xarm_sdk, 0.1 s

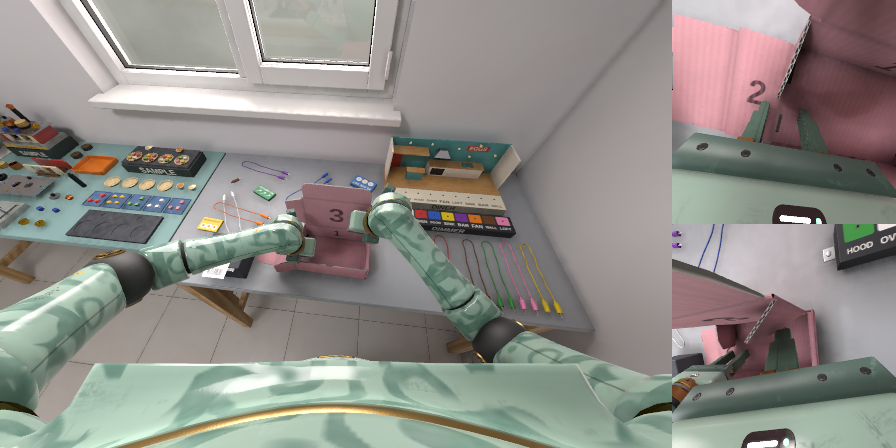R 468 -71 124, 44 17 -88, -5 -97 -22, 0. L 447 108 17, 26 -5 -96, -13 -99 1, 40. Base. Head 0 54. Camera 109 0 653, 58 0 -81, 0 -100 0
right.set_servo_cartesian([467.5, -71.1, 124.0, -165.9, -24.9, -9.2])
right.set_gripper_position(0)
left.set_servo_cartesian([447.5, 108.0, 17.0, 179.1, -15.6, -7.1])
left.set_gripper_position(311)
base.move(0.0, 0.0, 0.0)
head.move(0.1, 54.4)

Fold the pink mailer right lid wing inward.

right.set_servo_cartesian([494.8, -55.6, 123.2, -167.1, -24.6, -9.1])
left.set_servo_cartesian([446.9, 108.9, 7.9, 178.8, -15.2, -7.1])
left.set_gripper_position(310)
base.move(-0.1, 0.0, 0.0)
head.move(0.2, 54.4)
